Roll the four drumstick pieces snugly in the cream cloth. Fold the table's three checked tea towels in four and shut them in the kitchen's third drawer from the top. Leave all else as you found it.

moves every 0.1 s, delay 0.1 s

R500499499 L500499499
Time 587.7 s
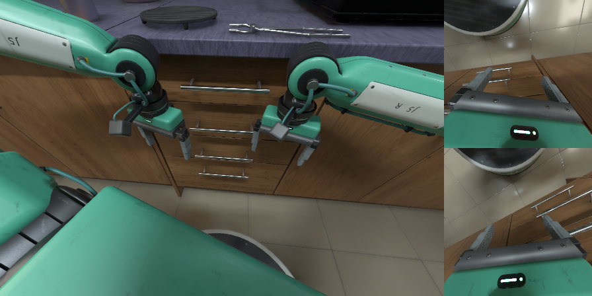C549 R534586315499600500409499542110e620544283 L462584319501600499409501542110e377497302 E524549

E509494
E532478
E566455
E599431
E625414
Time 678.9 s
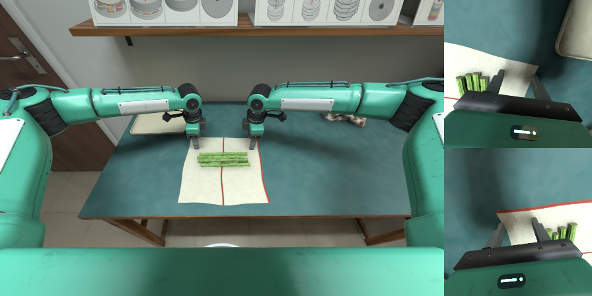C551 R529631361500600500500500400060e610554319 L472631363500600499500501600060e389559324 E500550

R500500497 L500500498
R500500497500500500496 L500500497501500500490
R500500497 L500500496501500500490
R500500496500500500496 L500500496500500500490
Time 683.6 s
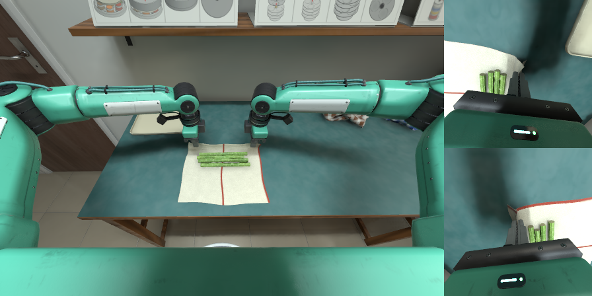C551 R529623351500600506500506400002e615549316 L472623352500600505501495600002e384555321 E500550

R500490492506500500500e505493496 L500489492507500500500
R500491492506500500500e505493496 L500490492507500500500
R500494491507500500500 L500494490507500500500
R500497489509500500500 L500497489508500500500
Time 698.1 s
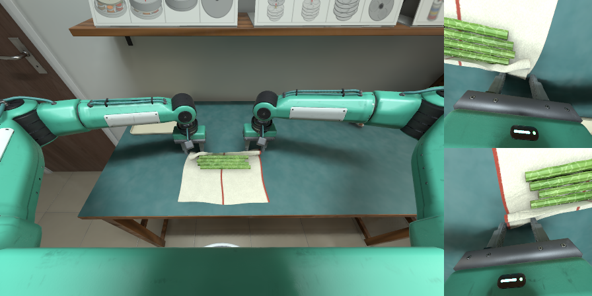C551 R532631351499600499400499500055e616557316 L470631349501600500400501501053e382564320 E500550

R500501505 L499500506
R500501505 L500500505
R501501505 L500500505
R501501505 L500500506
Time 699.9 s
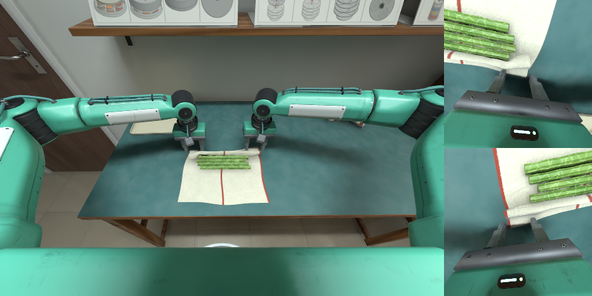C551 R532630352500600500400500500055e616556316 L470630350501600501400501500053e382564320 E500550

R500502498 L500502498
R500503499 L500503499
R500502499e498499501 L500503499
L500501499e502500501
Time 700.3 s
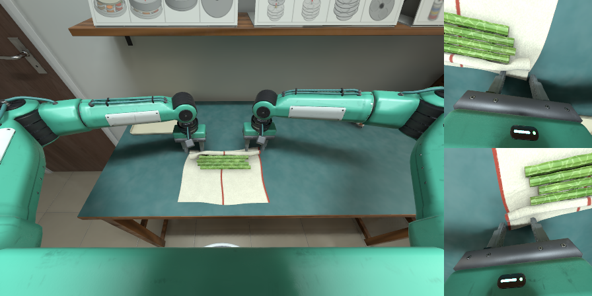C551 R532630352500600500400500500055e616556316 L470630350501600501400501500053e382564320 E500550

Le502499501
hold
hold
hold
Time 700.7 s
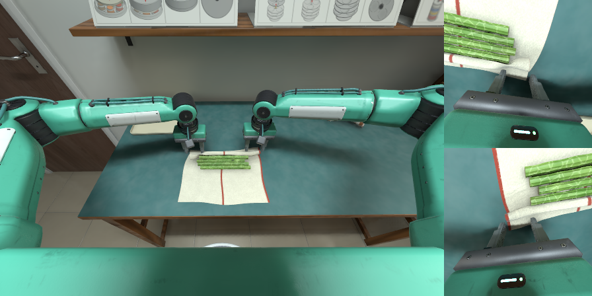C551 R532631352499600500400499500055e616556316 L470631350501600501400501500053e382564320 E500550

R499501499500500500495 L501500499500500500497
R498501499501500500490 L502500499500500500492
R498501499 L502500499
R498501499500500499495 L502500499500500500495
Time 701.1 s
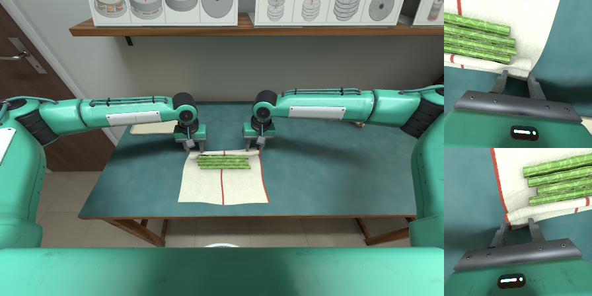C551 R531631352499600501400499500045e616556316 L471631350501600500400501500045e383564320 E500550

R497501499 L503500499
R498501499500500500496 L503500499500500500496
R497501499500500500500 L503500499
R497501499500500499495 L503500499500500500496
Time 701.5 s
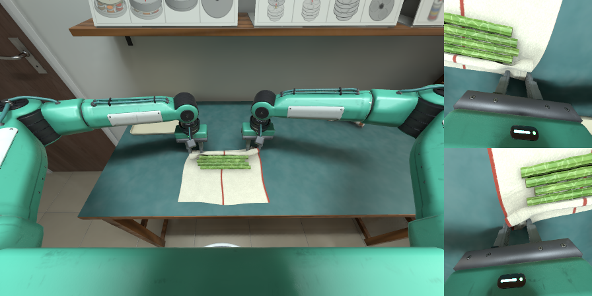C551 R530631352499600500400499500035e615556317 L472631350501600500400501500035e383564320 E500550

L503500499
R498501499 L503500499
hold
hold
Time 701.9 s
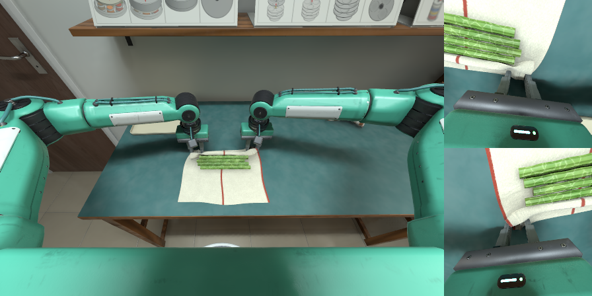C551 R529631352500600500400500500030e614556317 L473631350501600500400501500031e384565321 E500550

hold
R498501499500500500497 L501501500500500500496
R497501499500500500492 L502501500500500500490
R497502499 L502500500
R497501500500500500497 L501501500500500501497
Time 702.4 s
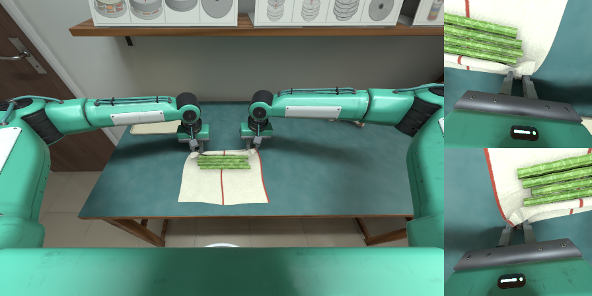C551 R528631352500600500400500500022e613556318 L474631350501600500400501500021e385565321 E500550

L502501500
R497501499500500500496 L502501500500500500496
R497501499 L502501499
R496501499500500500492 L502501499501500500493
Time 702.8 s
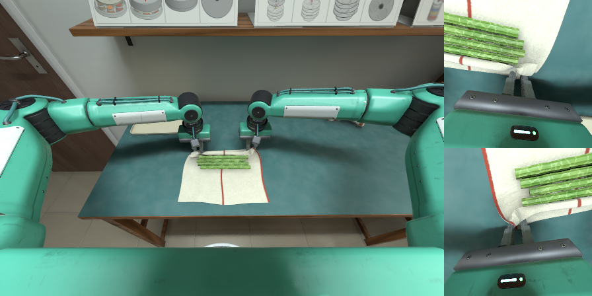C551 R527631352500600500400500500016e612556318 L474631350501600500400501500014e386565322 E500550

R495501499500500500492 L504501500501500500493
R495502499500500500495 L504501500500500500495
R496502499500500500495 L504501500
R497502499500500500495
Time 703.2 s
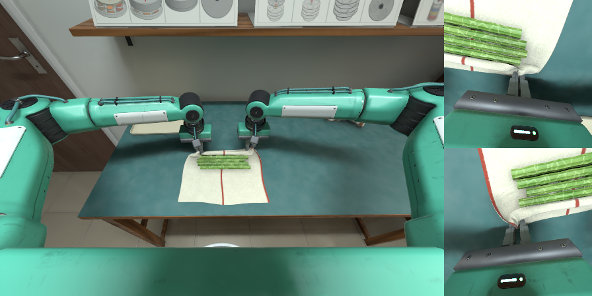C551 R526631352500600500400500500009e611556319 L476631350501600500400501500002e387565323 E500550

L501501499
R499503499500500501500
R500503499
hold
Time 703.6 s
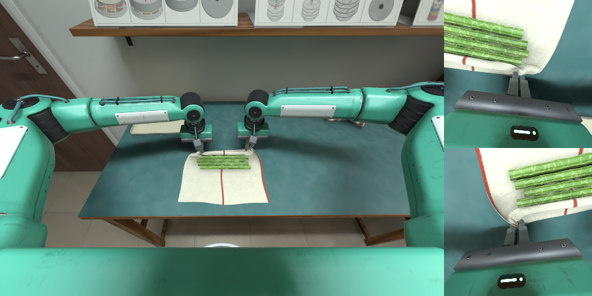C551 R526631352500600500400500500005e611556319 L476631350501600500400501500002e387565323 E500550

hold
R500499499 L500497500
R501495499 L500493501
R502492500 L499490501
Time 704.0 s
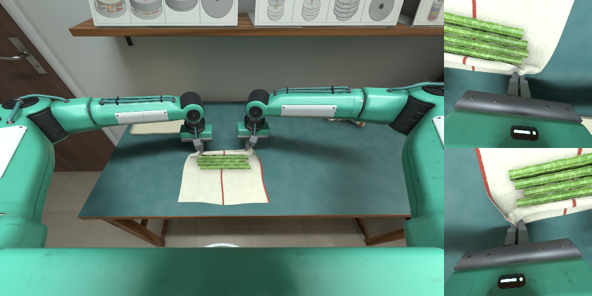C551 R526630352499600500400499500003e611556319 L476630350501600500400501500002e387564322 E500550

R501489500 L499488501
R500488499 L499488501
R500488499 L499489501
R501486499500500499500 L499487500500500501500e501491501
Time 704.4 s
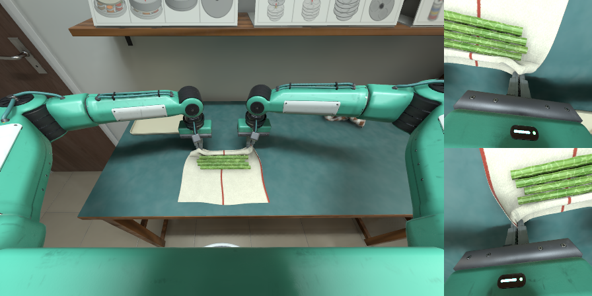C551 R526626352499600500400499500003e612554318 L476625351501600500400501500002e387562322 E500550

R501484498 L499483499e501489501
R501482497 L500481498e500490501
R501482496e500496499 L499482498e499492500
R500481496e502492498 L499482498
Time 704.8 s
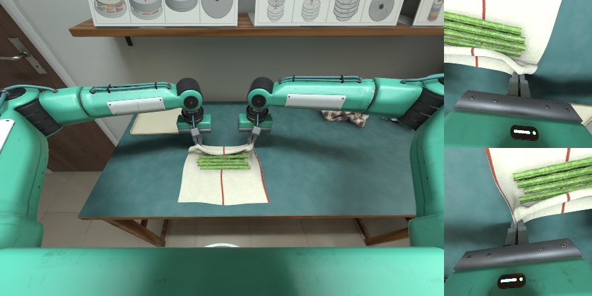C551 R527618351500600500400500500003e612550318 L475617350500600500400500500002e387557322 E500550

R500483497e502491498 L499483498
R500488498 L500488499
L500496499
hold
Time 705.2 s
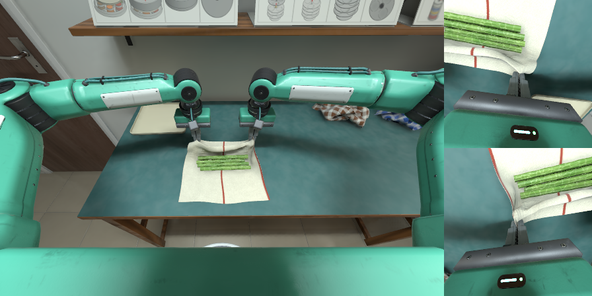C551 R527614351500600500400500500003e613547317 L475614350500600500400500500002e386555322 E500550

hold
hold
hold
R500496494500506502500 L500496495500494498500
R500492490500512504500 L500493490500488496500
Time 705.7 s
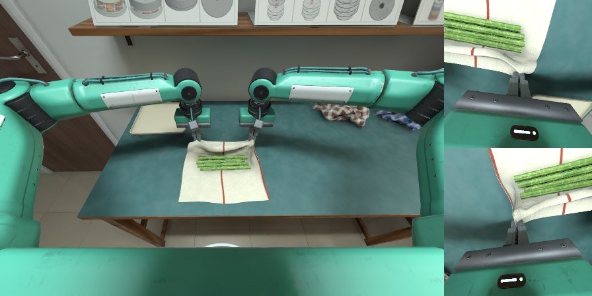C551 R527614351500600500400500501003e613547317 L475613350500600500400500500002e386555322 E500550

R500490487500514504500 L500491488500486496500
R500490487499514504500 L501490488499486496500
R499491488499514504500 L501490489499486496500
R500492488499514504500 L501492488499486496500
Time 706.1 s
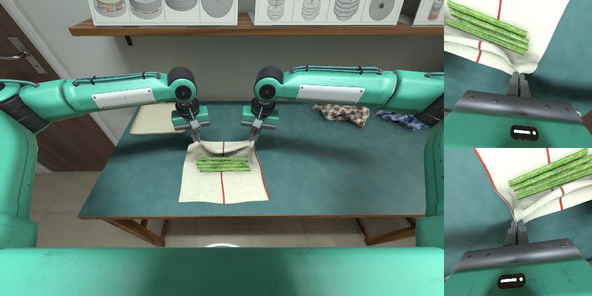C551 R526610346494600500402494521003e618547314 L475610346506600500402506479002e382555320 E500550

R499496487499514504500 L501496487498486496500
R499500486498514504500 L501500486498486496500
R499502486497514504500 L501502486498486496500
R499503485497514504500e509502494 L501503486498486495500
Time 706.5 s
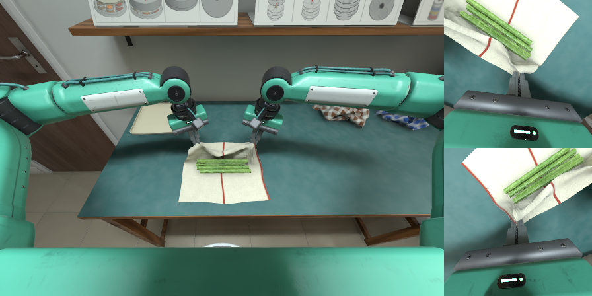C551 R526609341488599500409490541003e621548311 L476609341512599500409510460002e379556318 E500550

R499502485498514504500 L501502485498486495500
R499502485498514504500 L501502485498486496500
R499502486498514504500 L501502486498486496500e494503495
R499503487498513504500 L501503487498487496500e494503495
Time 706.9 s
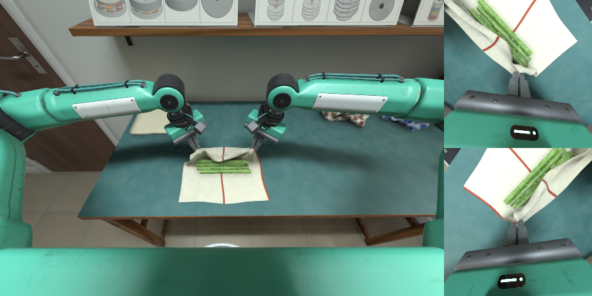C551 R526611334482598500422486562003e625549308 L476610334518598500422515439002e375558315 E500550

R499501491499508503500 L501501491498492497500e497502497
Le499502499
hold
hold
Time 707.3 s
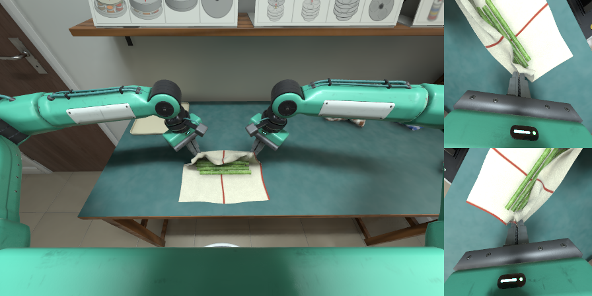C551 R525611332479598500427484567003e626550307 L476611332521598500427516433002e374559314 E500550

hold
hold
R500503495499503501500 L500503494500497499500
R501506490499505502500 L499506490499494498500
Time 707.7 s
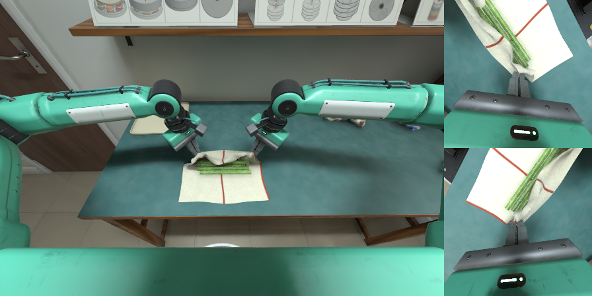C551 R525611332479598500428485567003e627550307 L476611332521598500427516433002e373559314 E500550

R501508488499506502500 L499508488499494498500
R501507488499506502500 L499507489499494498500
R501508489498506502500 L499508489499494497500
R501508489498506502500 L498508489498494497500
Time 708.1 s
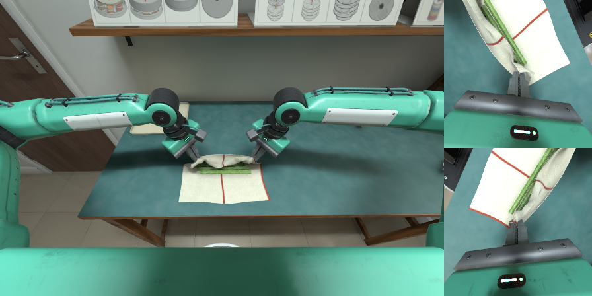C551 R526615328476597500434484574003e629553305 L476615328524597500434517427002e371562312 E500550

R500507490499505502500 L499507490499495498500
R500506491499504501500 L500506492499496499500
R501506492499503501500 L500506492499497500500
R501506493499503501500 L499506492499497500500
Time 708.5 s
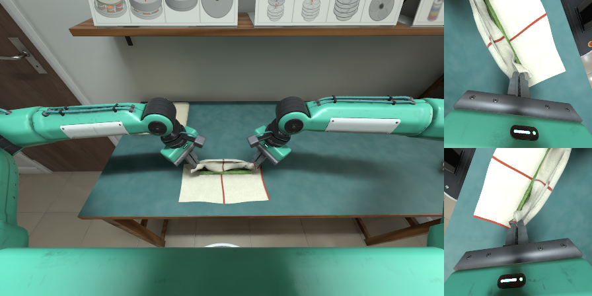C551 R526618324474597500440484578003e631555304 L476618324526596500440517422002e369564310 E500550

R501506493500503501500 L499506492499497499500
R500506492500503500500 L500506493499497499500
R500506492499503500500 L500506493
R500506493 L500505493500498500500
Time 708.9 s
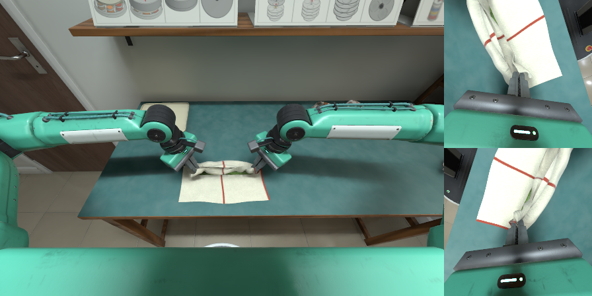C551 R526621321473596500444484581003e632557303 L475621321527596500443516419002e368566309 E500550

L500503495
R500501497500501500500 L500501497500499500500
hold
hold
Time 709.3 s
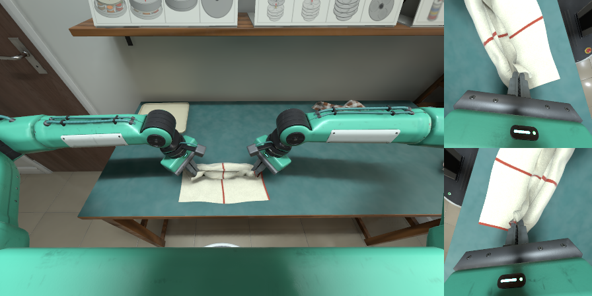C551 R526622320473596500445484582003e632557302 L475622320527596500445516418002e368567309 E500550

hold
R500494502501498500500 L500494502501502500500e501495501
R500490505501495499500 L500490505501504501500e502490503
R499488507501494498500 L500488507501505502500
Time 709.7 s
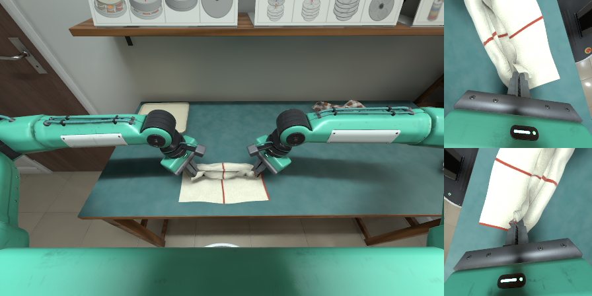C551 R526621321473596500444484581003e632556303 L475621320527596501443517420002e368565310 E500550

R499488507501495498500 L500489507501505502500
R499487506502495499500e496491503 L500488506502505501500
R500488506502494498500e497489503 L500488506502506502500
R500490510502490497500 L500489510502510503500
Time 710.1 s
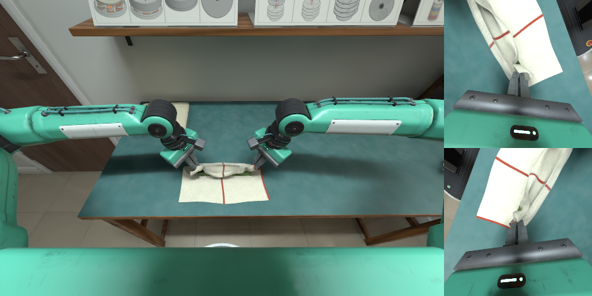C551 R526616323475597500437484576003e630552304 L475616323525597500437517424002e370561311 E500550

R500492515503487496500 L500491515503513504500
R500492517503485496500 L500493517503515505500
R500492517503485495500 L500492517503515505500
R501492517503485495500 L499492517504516505500
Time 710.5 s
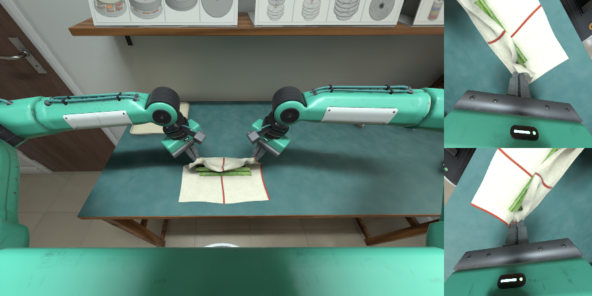C551 R526613330481598499423485562003e626550308 L476613330519598500422515439002e374558314 E500550

R501493517503485495500 L499493516504515505500
R500497516503486496500 L499498516503514504500
R500502515502487497500 L499502516502513503500
R500505515502488497500 L499505515501512503500
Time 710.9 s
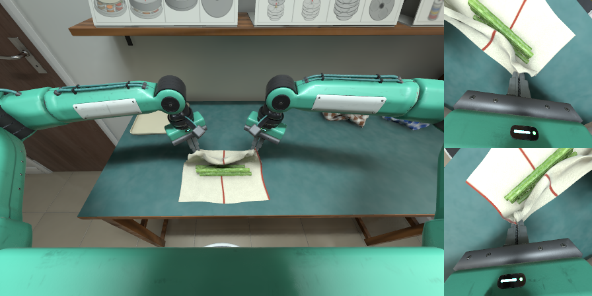C551 R526611337487599500411489543003e622549311 L475611337513599500410512458002e378557317 E500550

R500505516502488497500 L499505515501511503500
R500505515502488497500e491500507 L499505515501511503500
R500505515501489497500e491500507 L499505515502512503500
R500505515501489497500e490499507 L499505515502512503500
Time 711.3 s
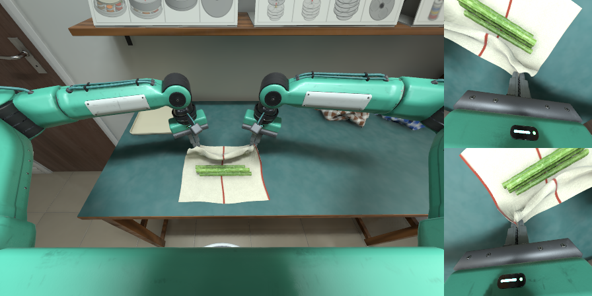C551 R526614344492600500404492526003e618549314 L475614344509600500404508474002e381558319 E500550

R500506515501489497500e490501507 L499506515502511503500
R500507513501491497500 L499507513501509503500
R501508511501494498500 L500508511501506502500
R501509509501495498500 L500509509500505502500
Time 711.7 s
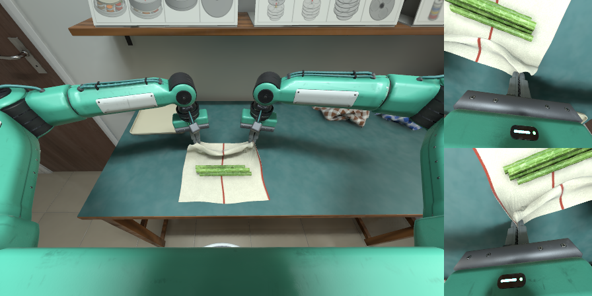C551 R527617350496600500401496512003e615550316 L475617350505600500401505488002e384558321 E500550

R500510509501495498500 L500510509500505502500e506502504
R500510509501495498500 L499510510500505502500e507501505
R500509510500495499500 L499510510501504502500
R500509510500496498500 L500510509501504502500
